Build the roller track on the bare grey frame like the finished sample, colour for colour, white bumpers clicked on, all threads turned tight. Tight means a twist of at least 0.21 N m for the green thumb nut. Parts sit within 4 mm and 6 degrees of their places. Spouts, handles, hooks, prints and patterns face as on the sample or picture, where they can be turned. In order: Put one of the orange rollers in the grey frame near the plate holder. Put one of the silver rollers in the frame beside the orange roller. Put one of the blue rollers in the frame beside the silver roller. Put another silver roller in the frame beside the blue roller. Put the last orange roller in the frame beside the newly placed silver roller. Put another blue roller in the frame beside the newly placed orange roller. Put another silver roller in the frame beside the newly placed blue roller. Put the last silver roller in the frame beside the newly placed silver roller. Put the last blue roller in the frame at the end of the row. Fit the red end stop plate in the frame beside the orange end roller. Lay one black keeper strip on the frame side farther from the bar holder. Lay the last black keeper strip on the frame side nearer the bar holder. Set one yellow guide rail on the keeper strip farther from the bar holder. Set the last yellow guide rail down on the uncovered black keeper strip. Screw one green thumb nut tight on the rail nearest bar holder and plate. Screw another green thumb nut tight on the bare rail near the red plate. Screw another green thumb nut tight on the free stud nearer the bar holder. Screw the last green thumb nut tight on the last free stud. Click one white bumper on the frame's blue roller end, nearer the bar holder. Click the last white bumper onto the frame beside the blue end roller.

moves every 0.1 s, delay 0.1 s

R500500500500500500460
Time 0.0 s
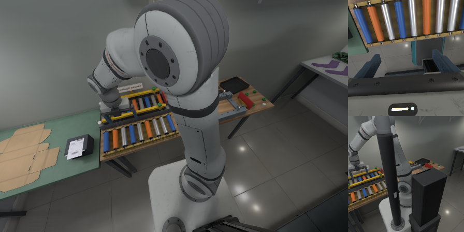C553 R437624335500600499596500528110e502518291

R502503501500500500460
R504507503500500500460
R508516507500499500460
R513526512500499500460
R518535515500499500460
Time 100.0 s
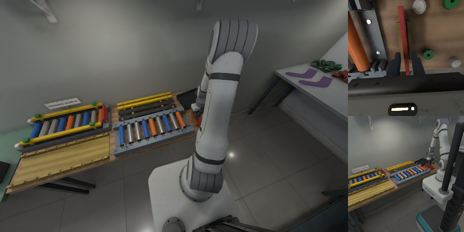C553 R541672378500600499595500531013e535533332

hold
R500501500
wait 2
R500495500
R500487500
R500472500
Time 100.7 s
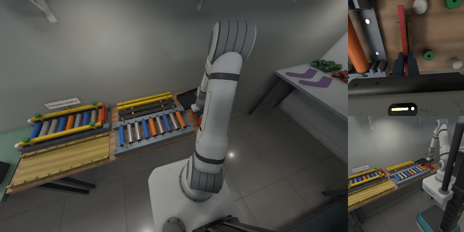C553 R541670377500600499595500531007e535532331

R497460499
R483459498
R468467497
R458482496
R458495496
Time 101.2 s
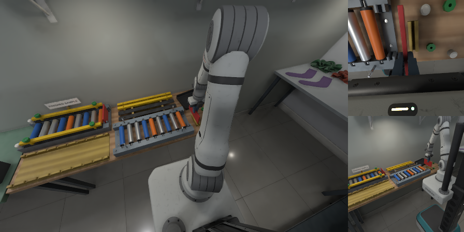C553 R530654376500600499595500531007e528524318

R469504497
R482506498
R493505499
hold
hold
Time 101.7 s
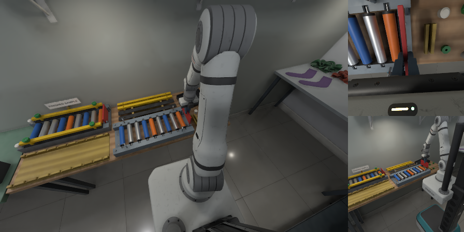C553 R521656375500600499595500532007e524525319

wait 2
R500503499
R500507499501500500500
R500512500
R500513500
R500514500
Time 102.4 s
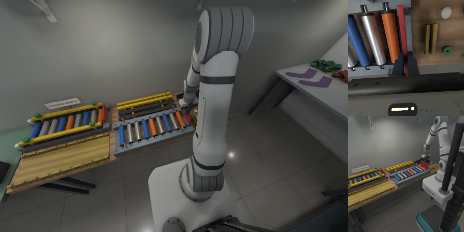C553 R521660375500600500595500531007e524526322

R500514500
R501514500
R501513500
R500510499
R500507499500500500515
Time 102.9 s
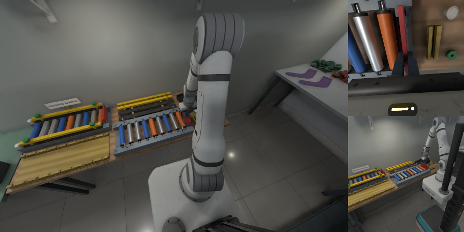C553 R521667375500600500595500532007e524530328

R500503500
R500501500
hold
hold
hold
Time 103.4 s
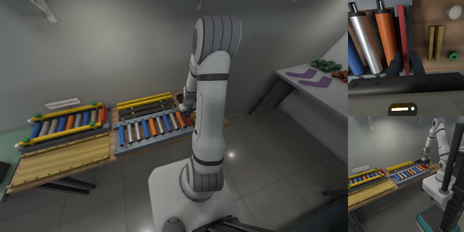C553 R521669375500600500595500532022e524530329

hold
hold
R500494500
R499487500
R496478502500503500500
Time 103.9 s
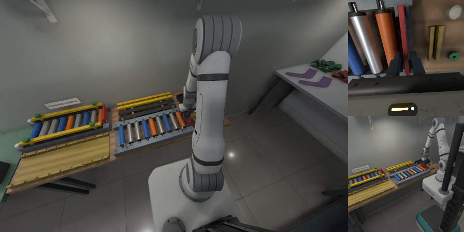C553 R521667375500600500595500532022e524529326

R491474505500507500521
R485482508500512500500
R480494510500516500500
R478501511500519500500
R477502511500519500500
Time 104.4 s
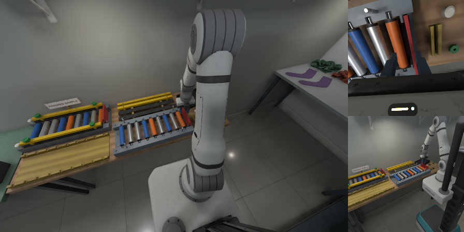C553 R514659379500600500599500512043e520527323

R478502511500519500500
R478502511500518501500
R477502512500518501500
R477502511500519500500
R478502511500519500500
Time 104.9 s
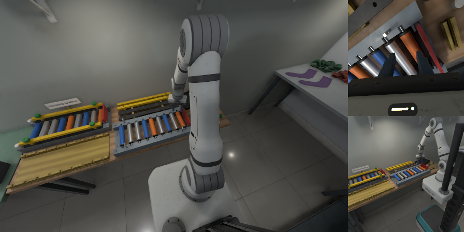C553 R502660385500600500598500478043e514531328

R478502511500518500500
R478502512500518500500
R477502511500519500500
R478502511501519501500
R478502511501518501500
